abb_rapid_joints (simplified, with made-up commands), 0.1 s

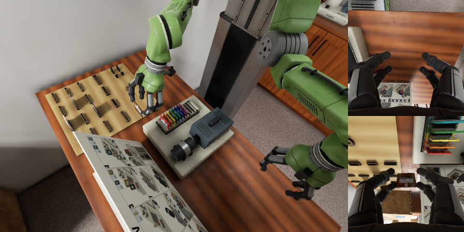R joints -38 -26 56 68 20 -105 -20, 433 7 147, 31 -5 -95, 0 100 -5, 46, tips 19 -31 147, 18 31 147, -18 32 147, -18 -31 147. L joints 54 -24 37 95 53 -138 -91, 259 444 150, 0 0 -100, 0 100 0, 67, tips 18 41 146, 18 -41 146, -18 -41 146, -18 41 146. Torso joints 807. Base. Camera 600 329 623, -39 -39 -83, -78 62 8
T_ROB_R: MoveAbsJ [-38.2,-25.8,56.3,68.3,19.6,-104.6,-20.1], v10, fine, tool0;
T_ROB_R: g_MoveTo 46.4;
T_ROB_R: Set_thumb [18.6,-31.3,146.7];
T_ROB_R: Set_index [18.4,31.2,146.5];
T_ROB_R: Set_middle [-18.4,32.0,146.9];
T_ROB_R: Set_ring [-18.4,-31.5,146.8];
T_ROB_L: MoveAbsJ [54.1,-24.4,37.2,94.9,52.6,-138.1,-91.4], v10, fine, tool0;
T_ROB_L: g_MoveTo 66.7;
T_ROB_L: Set_thumb [18.5,41.4,146.3];
T_ROB_L: Set_index [18.4,-41.3,146.5];
T_ROB_L: Set_middle [-18.4,-41.2,146.4];
T_ROB_L: Set_ring [-18.4,41.2,146.3];
Set_torso [806.8];
Set_base [0.0,0.0,0.0];

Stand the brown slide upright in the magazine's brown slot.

T_ROB_R: MoveAbsJ [-46.7,-31.2,60.7,70.7,20.7,-110.7,-9.5], v400, fine, tool0;
T_ROB_R: g_MoveTo 46.8;
T_ROB_R: Set_thumb [18.6,-30.8,146.8];
T_ROB_R: Set_index [18.4,31.5,146.6];
T_ROB_R: Set_middle [-18.4,28.8,145.9];
T_ROB_R: Set_ring [-18.4,-29.1,145.9];
T_ROB_L: MoveAbsJ [54.1,-24.4,37.2,95.0,52.6,-138.1,-91.5], v10, fine, tool0;
T_ROB_L: g_MoveTo 67.0;
T_ROB_L: Set_thumb [18.4,41.7,146.4];
T_ROB_L: Set_index [18.4,-41.8,146.5];
T_ROB_L: Set_middle [-18.4,-41.7,146.5];
T_ROB_L: Set_ring [-18.4,41.6,146.3];
